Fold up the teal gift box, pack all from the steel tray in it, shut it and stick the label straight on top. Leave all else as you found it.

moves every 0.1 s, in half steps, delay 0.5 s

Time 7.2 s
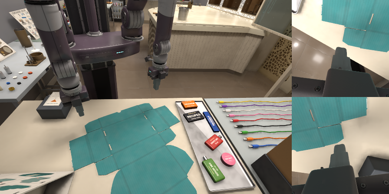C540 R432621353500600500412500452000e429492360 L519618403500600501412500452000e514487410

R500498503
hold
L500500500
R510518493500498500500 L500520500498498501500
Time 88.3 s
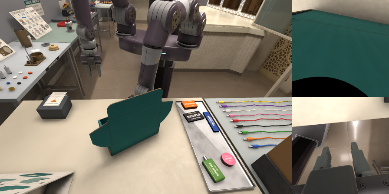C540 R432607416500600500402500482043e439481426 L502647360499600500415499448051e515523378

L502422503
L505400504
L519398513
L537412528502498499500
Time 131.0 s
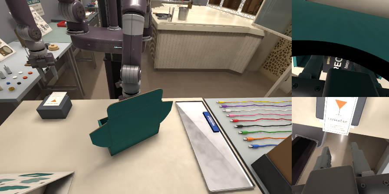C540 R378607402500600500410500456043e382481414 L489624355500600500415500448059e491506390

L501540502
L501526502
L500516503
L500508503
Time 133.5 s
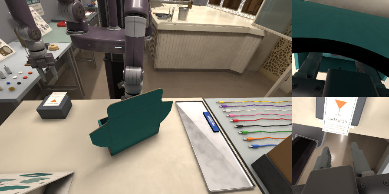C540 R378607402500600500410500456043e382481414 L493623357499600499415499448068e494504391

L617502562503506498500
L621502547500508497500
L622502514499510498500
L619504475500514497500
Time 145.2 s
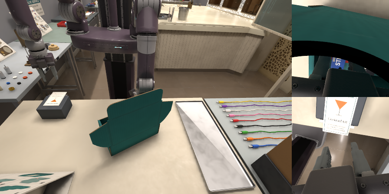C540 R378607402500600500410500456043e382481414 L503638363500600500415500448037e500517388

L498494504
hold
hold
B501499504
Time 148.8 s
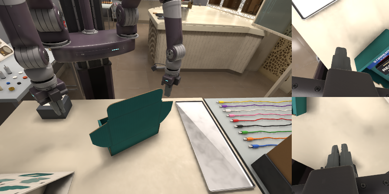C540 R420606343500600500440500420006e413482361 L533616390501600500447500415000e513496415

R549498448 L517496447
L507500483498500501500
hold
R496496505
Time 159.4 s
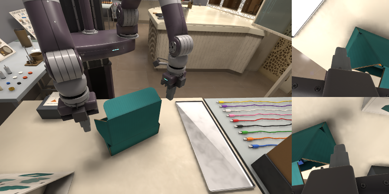C540 R456599319500600501407500463000e430492359 L531601365501600500425501434000e506494409

hold
hold
R500498503
hold
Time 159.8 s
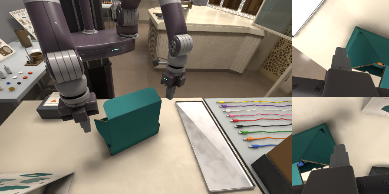C540 R456599319500600500407500464000e430492359 L530601366501600500425500434000e506494409

hold
R527496508 L477498477
R552496515 L457498457500502503500
R551502521 L453502460
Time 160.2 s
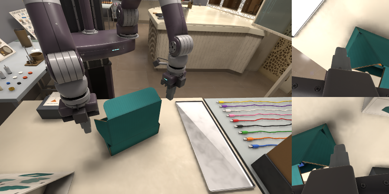C540 R456599319500600500407500464000e430492359 L530601365500600500425500434000e506494409

R539510521 L460508474
R524520517 L474520487
R510530510 L487532495
R505540507 L494540499
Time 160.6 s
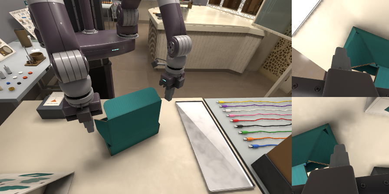C540 R460599320500600500407500464000e431492360 L527601362500600500425500434000e505494408

R504538499 L499538496
R500530500 L499528498
R496526508 L495524506
R488518521 L488518521499500498500
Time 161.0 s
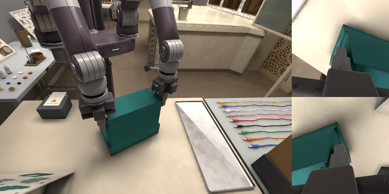C540 R468601323500600500407500464000e436495362 L521603357500600500424500435000e501497403

R479512537 L479512537
R475508542 L475508542
R473510546 L474510543
R474514543 L475514542
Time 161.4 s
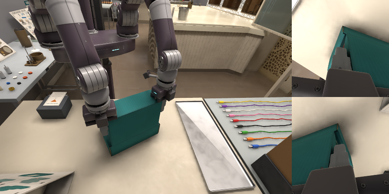C540 R468609323500600500407500464000e438500360 L520611356499600500424499434000e502502401

R475518542 L476518539
R477520540 L476520539
R477524540 L478524538
R478526538 L479528537
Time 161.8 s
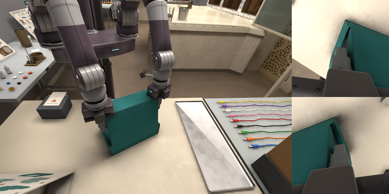C540 R464612330501600500407501464000e438498361 L516614363500600499424499435000e500501402

R478530535 L480530534
R480532534 L481534533
R481526528501498502500 L483534529
R471486511501486502500 L487528526
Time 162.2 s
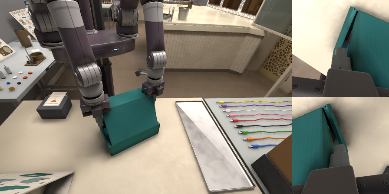C540 R459616338501600500407501464000e437497363 L511617372500600499424499434000e499499404

R461440493500470500500 L490522524
R470428492500454500500 L494518519
R483438497501440502500 L497512510
R497446500501434502500 L500510503
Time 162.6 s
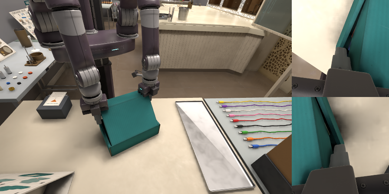C540 R455622346500600500407500464000e438499364 L507624379500600499424499435000e498501404

R504450499500434500500 L501508502
R504454499500434500500 L502508499
R503458500501438502500 L500510500
R501472502501462502500 L498510501
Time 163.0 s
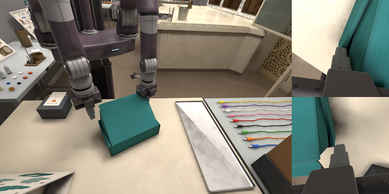C540 R449612345501600500419500441000e433491365 L505628383500600500424500435000e497504404

L498514501
hold
L498514501
hold
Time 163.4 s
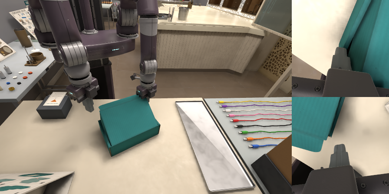C540 R449602345500600500457500410000e429483370 L505630383500600500424500435000e498505403

hold
R514504520500470500540
R530508540502440499540
R542510549502430499540
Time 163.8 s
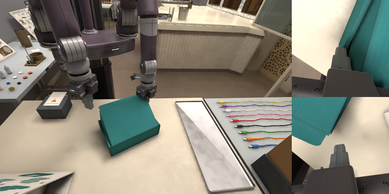C540 R449599345500600500467500405000e428481371 L505630383500600500424499435000e498506403

R550510550500432500540
R566508552500440500500
R581506553502448499500
R587508551502454499500
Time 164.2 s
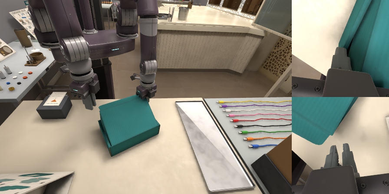C540 R451600348500600500482500402028e429482372 L505630383499600500424499435000e498506403

R580514544502460499500
R556530517500476497500
R532544490
R521546468
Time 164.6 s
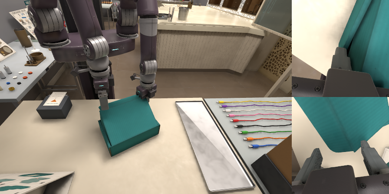C540 R463602359499600500529500404080e437483378 L505630383500600500424499435000e498506403

R521540461
R522534458
R521528461
R514516475
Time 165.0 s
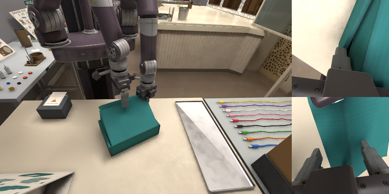C540 R478607366499600500551500414080e447489383 L505630383500600500424499435000e498506403

hold
hold
hold
R503508498
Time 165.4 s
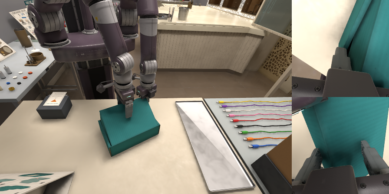C540 R482616358499600501551501414081e452499378 L505630383500600500424499434000e498506403

R503516498
R502516499499502498500
R500514500
R500514503
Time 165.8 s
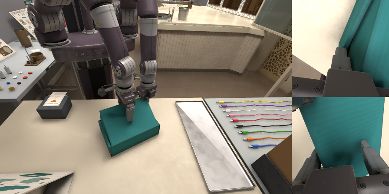C540 R483617356500600501551501414081e452501376 L505630383500600500424499434000e498506403

R496520508 L500512503
R494524509505500504500 L503502500
R494526512509500506500 L509488499500504500500
R494526512512500506500 L521472492500510500500
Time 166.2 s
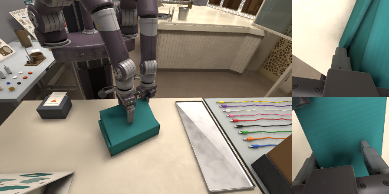C540 R484619356500600501550500414081e453503376 L505630383500600500424499434000e498506403

R492530513516500509500 L532462483500512500500
R494532512517500510500 L529474465502514499500
R494528509517500510506 L518492449502516499500
R493528507 L510500437500516500500
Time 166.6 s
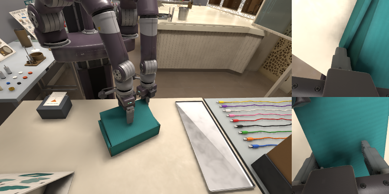C540 R483621357500600500550499413082e454504376 L505630383500600500424500435000e498506403

R491528509 L506498439500516500500
R491528509 L504498463
L502500486
hold
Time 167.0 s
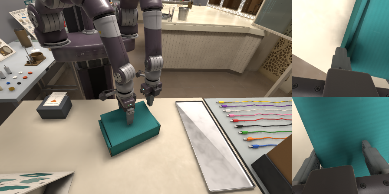C540 R483624358499600502549502413084e455507375 L511624378500600500418500442000e500502404

hold
hold
hold
hold
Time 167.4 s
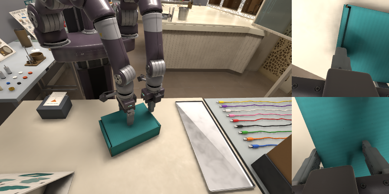C540 R483625358499600502549502413085e455508375 L512624368500600500414500450000e499506400

hold
L503502498
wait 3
R493512507512500506500
R496506505508500504500
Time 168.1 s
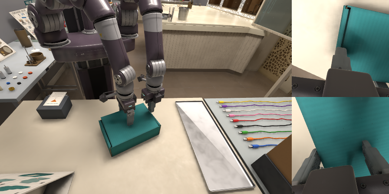C540 R483626358499600502549502413085e455508375 L512624368500600500414500450000e499506400

R498500501504500502500
R500496500500500500500
hold
R497500502500500500510
hold
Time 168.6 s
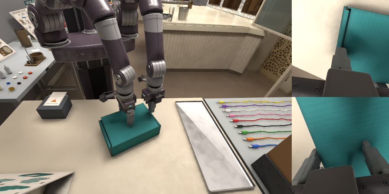C540 R483626358499600503549503413085e455508375 L512624368500600500414500450000e499506400

hold
R498498501500500500490
hold
hold
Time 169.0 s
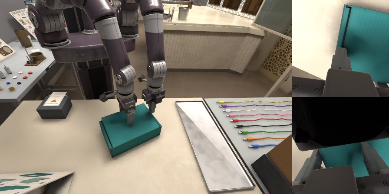C540 R483625358499600502550502413080e455507375 L512624368500600500414500450000e499506400

hold
hold
hold
R497500502
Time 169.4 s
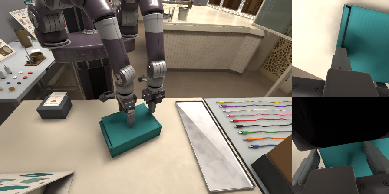C540 R483625358499600502550502413090e455507375 L512624368500600500414500450000e499506400

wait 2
R498496501505500504513
R497494500509500506500
R499496498509500506500
R500502500508500504500
R498506501505500504500
R498510501
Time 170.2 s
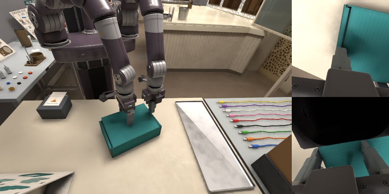C540 R483625358499600503550503413082e455507375 L512624368500600500414500450000e499506400

R498512501
R498510501
R498508501
R498508501
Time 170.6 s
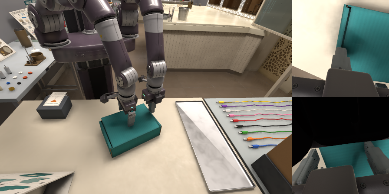C540 R483625357495599509550510414093e455509373 L512624368500600500414500450000e499506400

R498508501
R498508501
hold
hold
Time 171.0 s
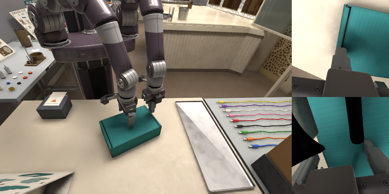C540 R483627358495599509550511414093e455511373 L512624368500600500414500450000e499506400

hold
R497492500
R495480496
R479468480499500498500
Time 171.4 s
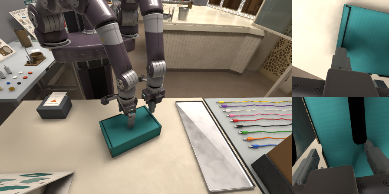C540 R483627358495599509549510414093e456511373 L512624368500600500414500450000e499506400

R458466461495500496500
R441480444493500497500 L497498502
R431496433492500496500
R428504428492500496500
R432504430490500497500
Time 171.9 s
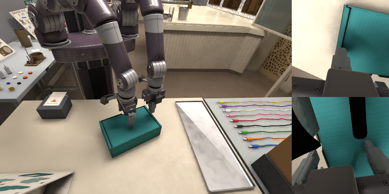C540 R483626357495599509550510414094e455510373 L512624367500600500414500450000e499506400

R456502458493500497500
hold
hold
R501498502
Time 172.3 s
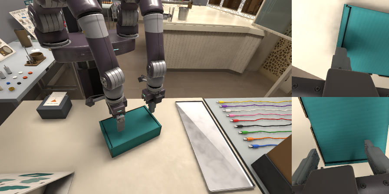C540 R474622348497600505550506413094e447505367 L512624368500600500414500450000e499506400

hold
hold
R499512498500498500500 L502510499
R500524497 L503522498
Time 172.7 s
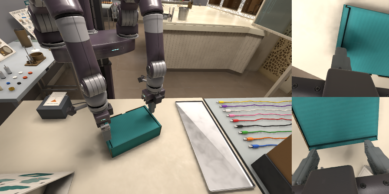C540 R462623336500600501550501413094e440504361 L512624367500600500414500450000e499506400

R499524498 L504522499
R500516500 L503516500
R498510501 L500512503
R498508504 L497508502
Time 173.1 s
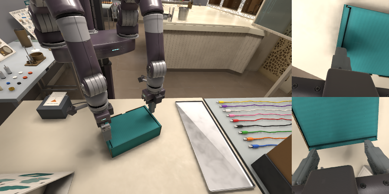C540 R463622336500600500550500413094e440504361 L512624368500600500414500450000e499506400

R498506504 L498504501
R500506503 L498504501
R498508501 L498508501
R498510501 L498510501
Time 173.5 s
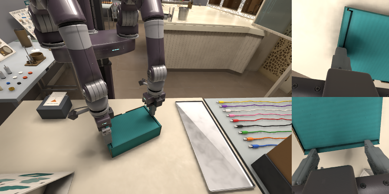C540 R463627335500600501551501414094e441508360 L513629367500600500414500450000e500510399

hold
hold
hold
R498514504 L500514503
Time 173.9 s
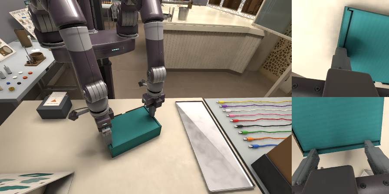C540 R463628335500600500551500414093e442509359 L513630367500600500414500450000e500511399

R498516504 L500516503
R498520504 L500520503
R498524504 L498524504
hold
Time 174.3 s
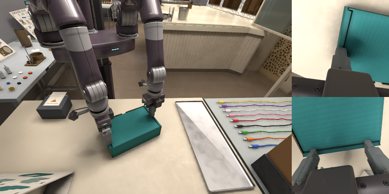C540 R463628335501600500551499414093e442510359 L513630367500600500414500450000e501512398

L498522504
R497516502 L500516503
R497506502 L501506502
R497494500 L501494502
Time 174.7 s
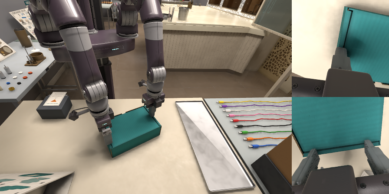C540 R463628335501600499551499414093e442510359 L513630367500600499414500450000e501512398

R497478502501500502500 L502478503
R492450510497500500500 L508452514500502500500
R484432526493500497500 L515434529498506501500
R475432542491498494500 L525436546498512501500
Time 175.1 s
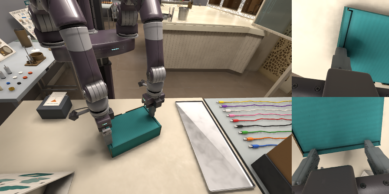C540 R463628335501600499551499414093e442510359 L513630367500600499414500450000e501512398

R471446549491500494500 L532452553500514500500
R480470534493500497500 L524474537
R494490512
hold
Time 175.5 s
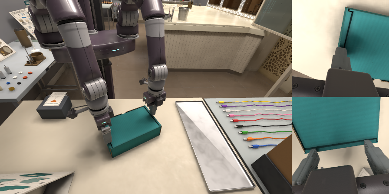C540 R462624335500600499550499414094e440505361 L514626367500600500413500450000e501507401

hold
hold
hold
R498498504 L498498504
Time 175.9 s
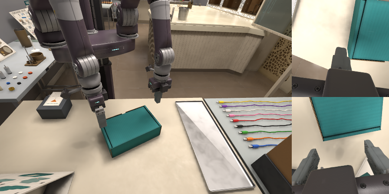C540 R457612344504600492551491414094e436492368 L519615377499600499410499457000e504497408

R498498504 L496498505
L496498505
hold
hold
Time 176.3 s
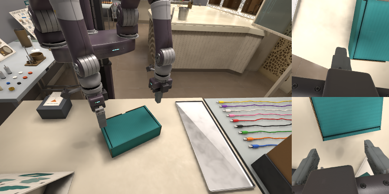C540 R457613343504600493551492414094e436492369 L520615376499600500410499457000e504497408

hold
B497501495
B492503486
B485506473
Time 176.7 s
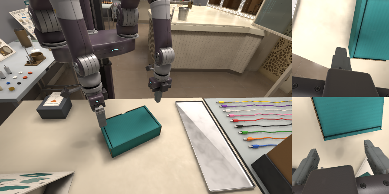C540 R457612344504600493551492414094e436492369 L519615377499600500410499457000e503497408

B479509461
B473512451
B468514442
B464516434
B461517428
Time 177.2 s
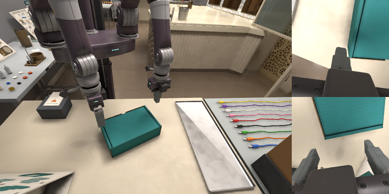C540 R455613344504600493549492413094e434491370 L518615376499600500409499458000e502497408

L501498502 B459518424
B458519422
B458520422
B459519424
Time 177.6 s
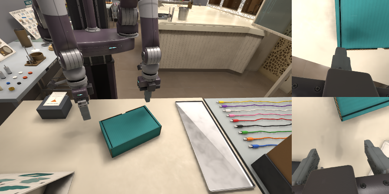C540 R438612354503600492536492407094e421491382 L504615377499600500404500472000e494496410

B461517429
B465515436
B469513444
B474511453
